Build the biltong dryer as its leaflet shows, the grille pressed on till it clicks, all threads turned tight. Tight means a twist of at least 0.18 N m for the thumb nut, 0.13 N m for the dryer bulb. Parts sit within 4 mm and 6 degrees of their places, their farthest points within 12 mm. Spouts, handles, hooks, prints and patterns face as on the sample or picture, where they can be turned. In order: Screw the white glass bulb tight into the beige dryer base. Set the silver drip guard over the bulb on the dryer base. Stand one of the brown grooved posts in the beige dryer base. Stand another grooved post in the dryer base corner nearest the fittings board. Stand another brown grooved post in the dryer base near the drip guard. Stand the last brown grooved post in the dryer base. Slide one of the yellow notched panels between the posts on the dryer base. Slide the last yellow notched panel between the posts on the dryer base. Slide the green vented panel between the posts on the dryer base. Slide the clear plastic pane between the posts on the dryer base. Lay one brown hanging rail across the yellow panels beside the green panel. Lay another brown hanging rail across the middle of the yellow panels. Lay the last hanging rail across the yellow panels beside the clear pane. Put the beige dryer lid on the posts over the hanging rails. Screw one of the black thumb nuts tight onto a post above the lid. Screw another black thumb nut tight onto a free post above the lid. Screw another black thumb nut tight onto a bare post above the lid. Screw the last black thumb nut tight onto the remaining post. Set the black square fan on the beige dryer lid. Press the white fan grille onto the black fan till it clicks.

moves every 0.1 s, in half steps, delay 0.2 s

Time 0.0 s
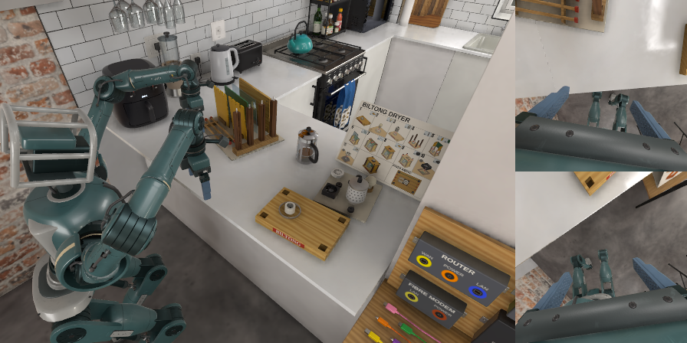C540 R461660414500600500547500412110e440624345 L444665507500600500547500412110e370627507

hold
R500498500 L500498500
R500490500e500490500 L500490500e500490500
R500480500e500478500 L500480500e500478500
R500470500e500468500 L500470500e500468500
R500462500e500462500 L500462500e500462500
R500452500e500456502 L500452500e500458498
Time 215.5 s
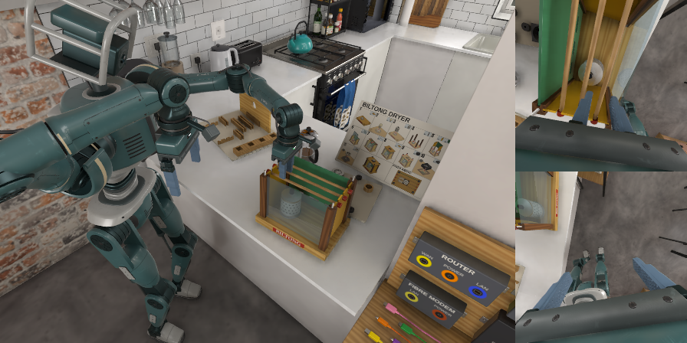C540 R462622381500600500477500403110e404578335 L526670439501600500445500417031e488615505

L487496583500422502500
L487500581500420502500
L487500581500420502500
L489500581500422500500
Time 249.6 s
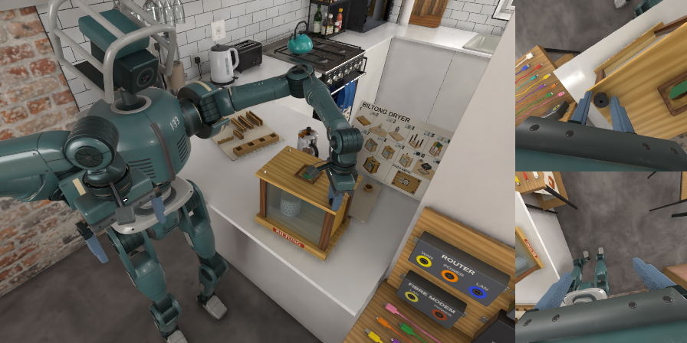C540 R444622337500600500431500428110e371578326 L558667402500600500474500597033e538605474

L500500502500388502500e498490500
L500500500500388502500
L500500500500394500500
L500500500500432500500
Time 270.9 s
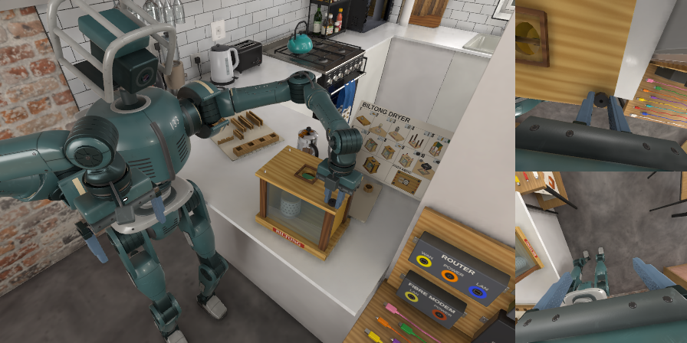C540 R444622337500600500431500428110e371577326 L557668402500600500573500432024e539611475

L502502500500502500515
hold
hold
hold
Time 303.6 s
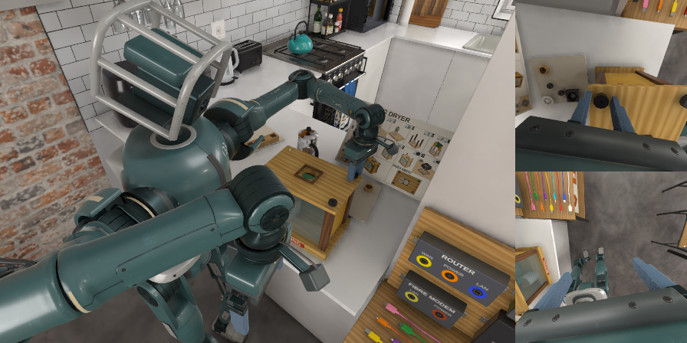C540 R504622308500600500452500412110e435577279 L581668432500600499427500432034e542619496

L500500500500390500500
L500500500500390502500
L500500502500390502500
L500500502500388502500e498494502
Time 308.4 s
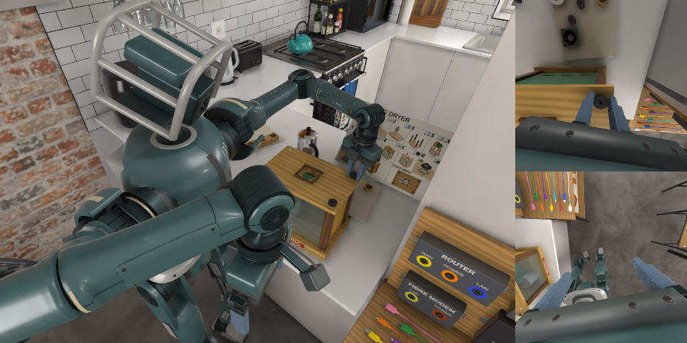C540 R504622308500600500452500412110e435577279 L581668432500600499551499414025e541618497

hold
hold
L500500500500538498500e498494502
L500500500500568498500
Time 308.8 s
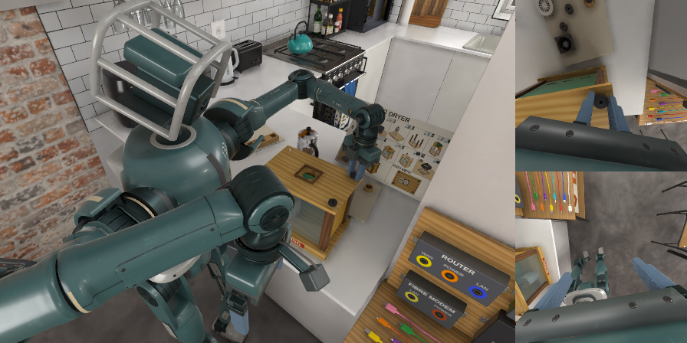C540 R504622308500600500452500412110e435577279 L581668432500600499547499412024e541618496

L500500500500554500500
L500500500500524500500
hold
hold
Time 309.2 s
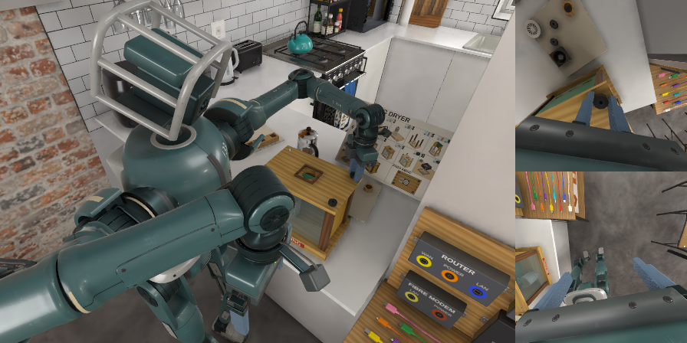C540 R504622308500600500452500412110e435577279 L581668432500600499518499402025e541618497

hold
hold
L498500502
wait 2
L498500500500538500500
L498500500500568500500
L498500502500554500500
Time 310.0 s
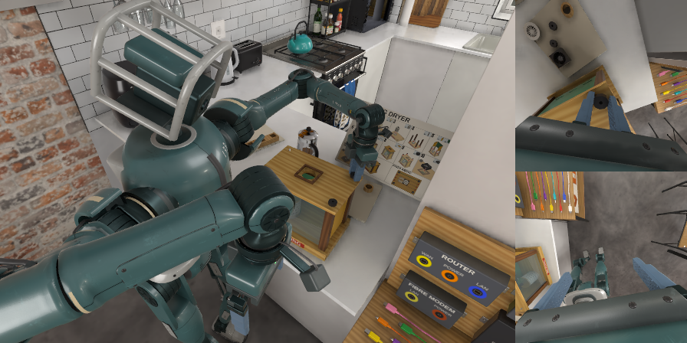C540 R504622308500600500452500412110e435577279 L581668432500600499508499400025e541618497

L500500502500522500500
hold
hold
L502500500500502500514
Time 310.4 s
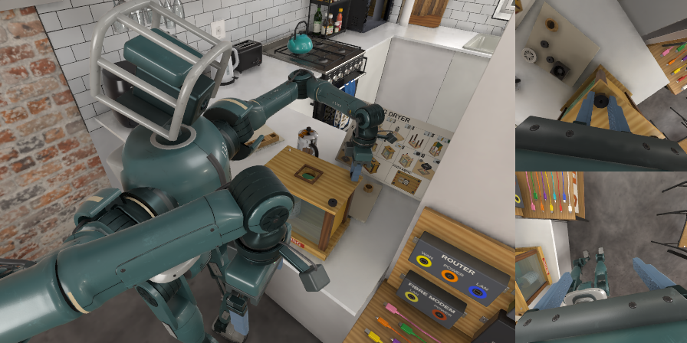C540 R504622308500600500452500412110e435577279 L580668432500600499485499401024e541618497

hold
hold
hold
hold
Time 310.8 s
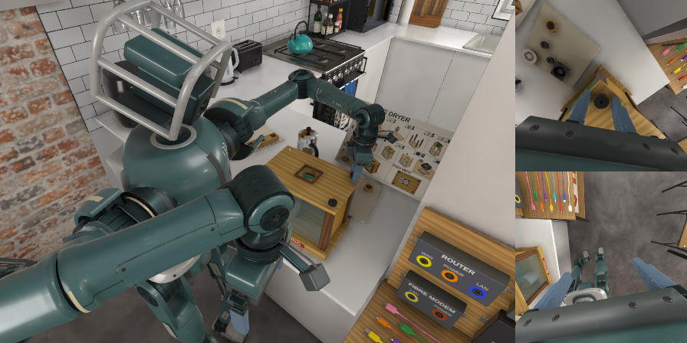C540 R504622308500600500452500412110e435577279 L581668432500600499484499401038e541618496

hold
L500474502
L501452506500496500500
L511460528500472500500
L522488557500446500500
L531514577500430500500
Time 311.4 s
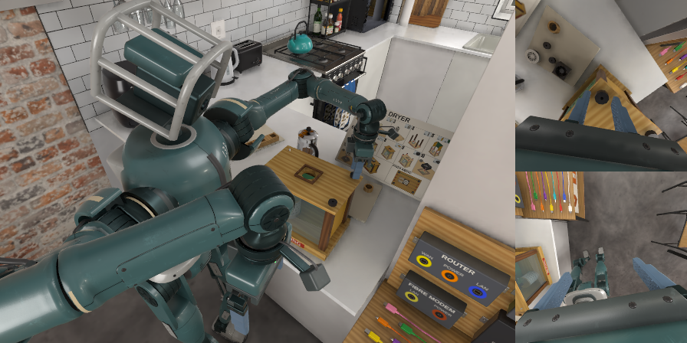C540 R504622308500600500452500412110e435577279 L581662433500600499486499401038e541617497

L532534579500426500500
L529558574500430500500
L526578568502436500500
L525588563502440500500
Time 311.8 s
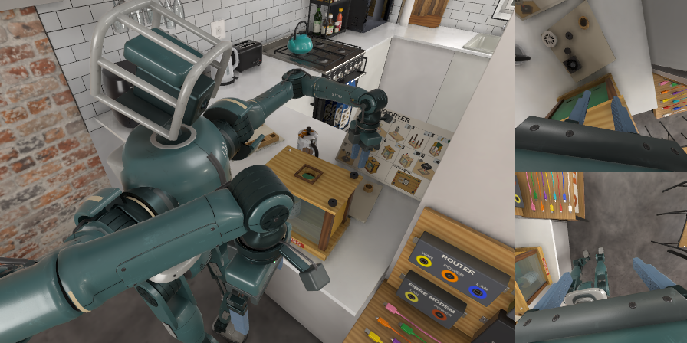C540 R504622308500600500452500412110e435577279 L587666448500600499536499407038e534622503

L525588563500440500500
L525588563500442500500
L525586563500442500500
L525588563502442500500
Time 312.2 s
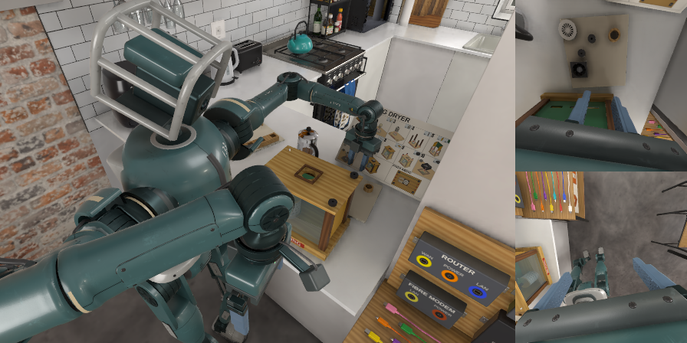C540 R504622308500600500452500412110e435577279 L592684462500600500573500431038e531625506

L525588563502440498500
L525588562500440498500
Re498500500 L525584562500442498500e521500484
L523576555500450500500
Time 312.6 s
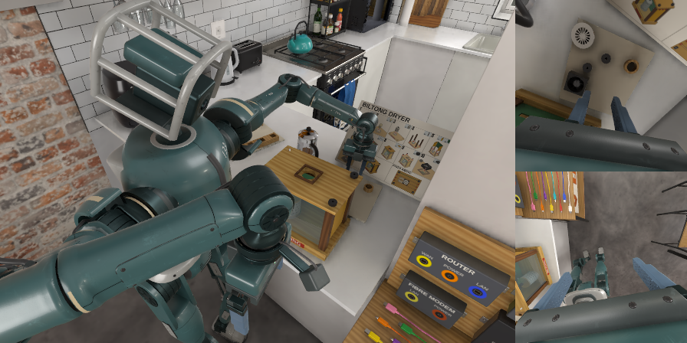C540 R504622308500600500452500412110e435577279 L598703475500600500595500468038e532627505

L522560547500458498500
L509538528500474500500
hold
hold
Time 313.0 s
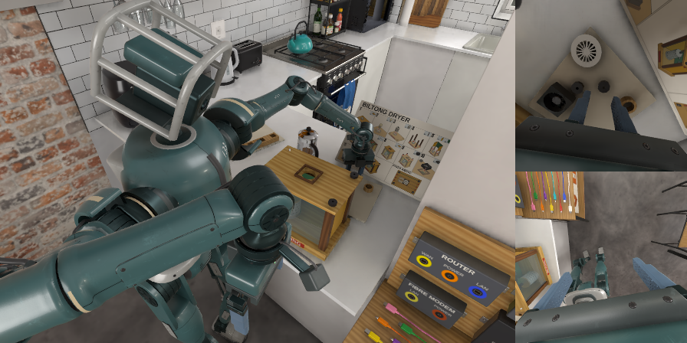C540 R504622308500600500452500412110e435577279 L602718486500600500600500502038e537627501

hold
hold
hold
L500516498500498500500
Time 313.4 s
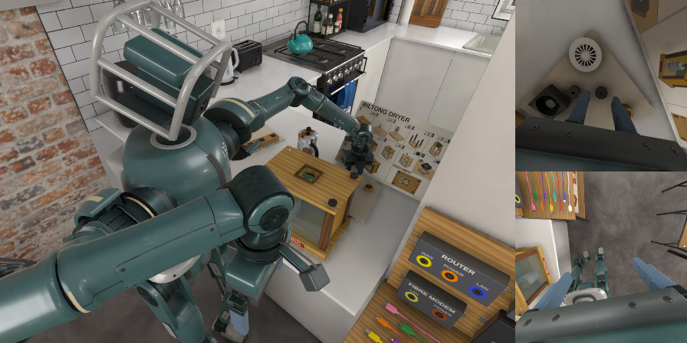C540 R504622308500600500452500412110e435577279 L602718486500600500600500504038e537627501

L498532498500494500500
L500540500
L500534502
L500520500
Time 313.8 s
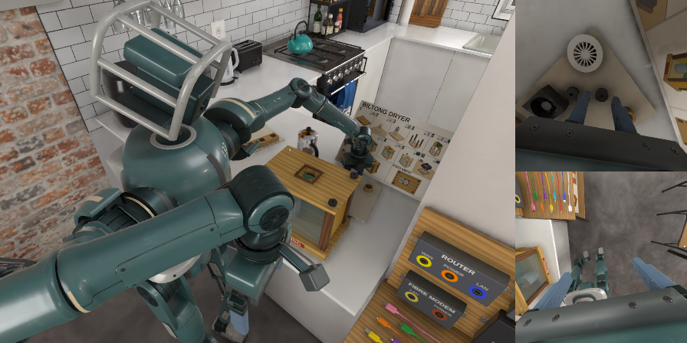C540 R504622308500600500452500412110e435577279 L602722486500600500600500507038e538628500

hold
hold
L500500500502500498492
L500500500
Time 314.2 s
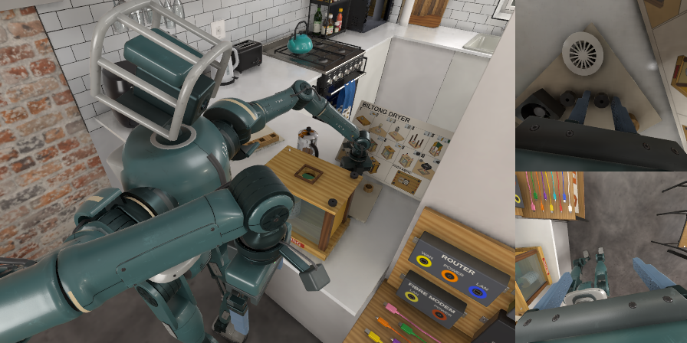C540 R504622308500600500452500412110e435577279 L602726486500600500600500507038e540629498

L500500500500500500492
L500500500500500500492
L500500500500500500492
hold
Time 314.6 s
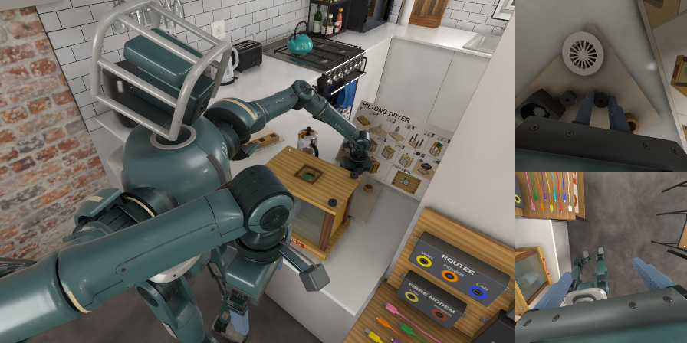C540 R504622308500600500452500412110e435577279 L602726486500600501600500507026e540629498

L500500500500500500492
L500500500
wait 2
L500458500
L500416500
L498392500
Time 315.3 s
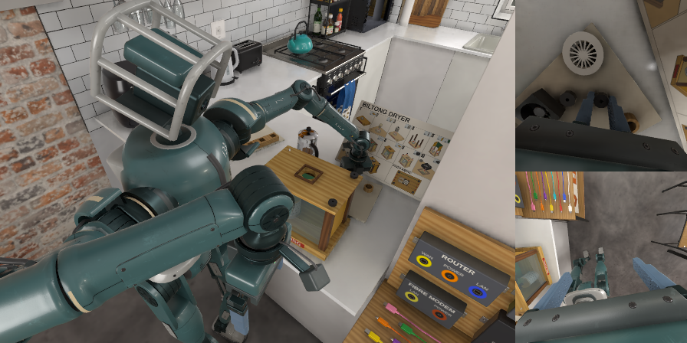C540 R504622308500600500452500412110e435577279 L602723486500600501600500507025e539628499

L498390500500500502500
L500390500
L500392500
L498402500
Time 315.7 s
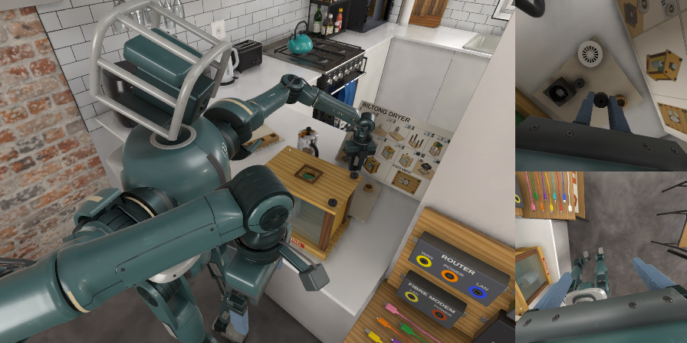C540 R504622308500600500452500412110e435577279 L602700486500600501600500507025e531626505

L500420500
L500454498
L500484500
hold
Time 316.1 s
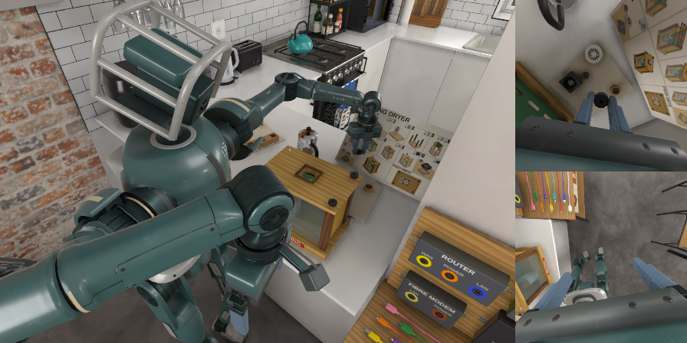C540 R504622308500600500452500412110e435577279 L602684486500600501600500507025e529625507

hold
B499500500
B492502500
B480505500
B466509500
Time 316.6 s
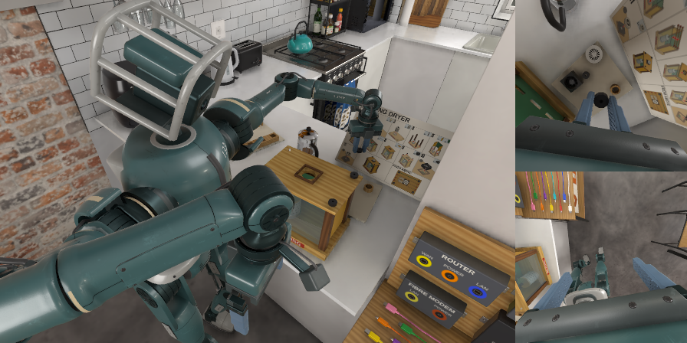C540 R504622308500600500452500412110e435577279 L602683486500600501600500507025e529625507

B454512500
B446515500
B441516500
B439516500
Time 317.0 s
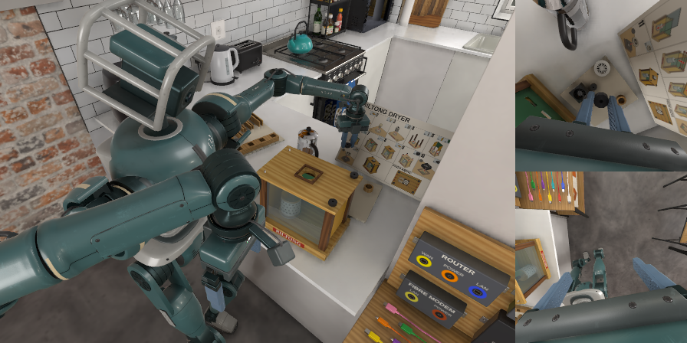C540 R490622321500600500452500412110e421577292 L588683499500600501600500507025e515625520

B442515499
B448513499
B457511500
B469508500
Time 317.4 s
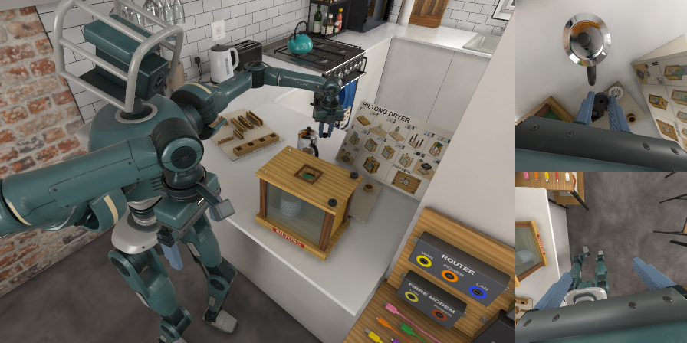C540 R471621339500600500452500412110e402577310 L569683516500600501600500507025e497625537

B484505500
hold
hold
hold
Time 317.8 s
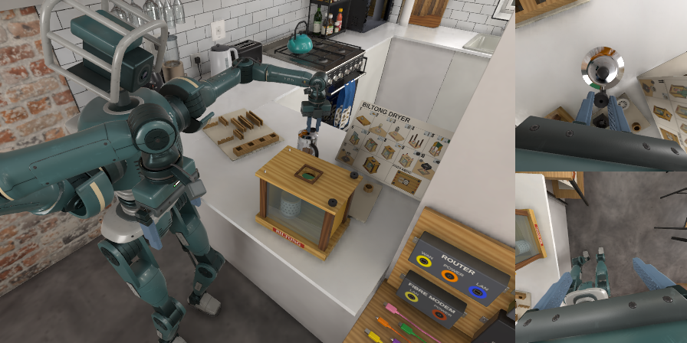C540 R464621345500600500452500412110e396577316 L562683523500600501600500507025e490625543

hold
hold
hold
hold
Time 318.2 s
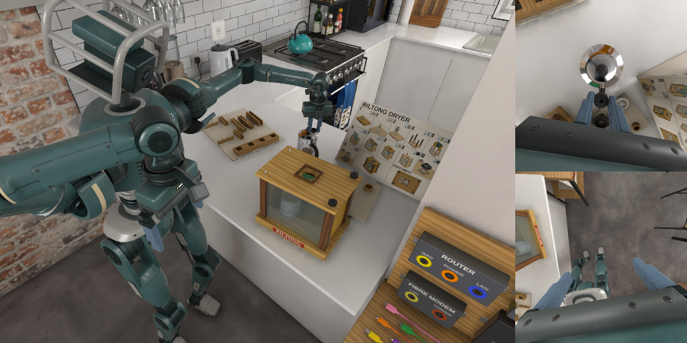C540 R465622344500600500452500412110e396577315 L563683522500600501600500507025e491625542

hold
L500500500
hold
L497496493500496500500
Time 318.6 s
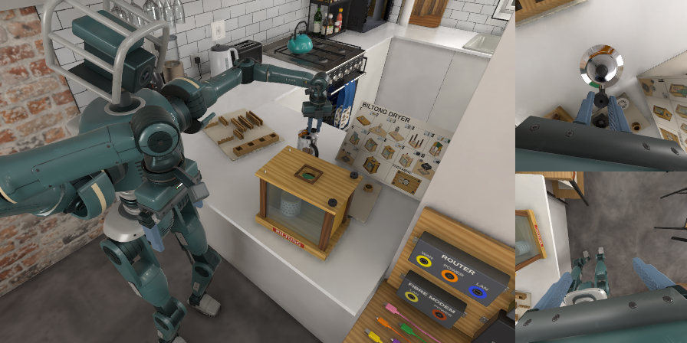C540 R465622344500600500452500412110e396577316 L563683522500600501600500507025e491625543

L476480465500472500500
L455462433500444500500
L442452414500430500500
L441452410500430502500
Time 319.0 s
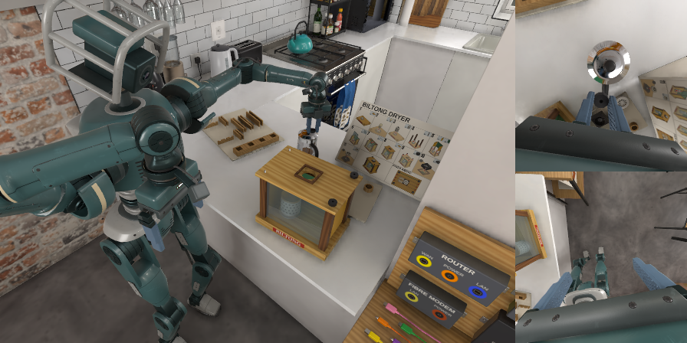C540 R465622344500600500452500412110e396577316 L558679515500600501596500526025e489626544

L443452412500430502500
L443452412500428502500
L441454410500426502500
L441456408500426502500
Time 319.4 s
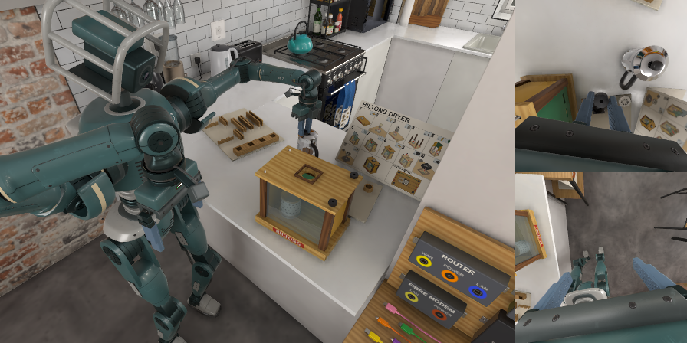C540 R465622344500600500452500412110e396577316 L546669497500600501571499570025e489625544

L439464408500426500500
L438472405500424500500
L438478405500424502500e539472466
L438480403498422502500
